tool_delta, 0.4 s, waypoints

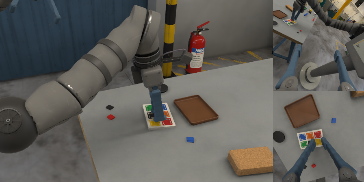R 60 474 606, 19 98 3, 14 0 -99, 22. L -325 296 896, 20 41 -89, -84 -40 -38, 124. Camera 516, 0 56 83, 100 0 0

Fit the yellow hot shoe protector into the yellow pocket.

R504493518499499507500 L500500500
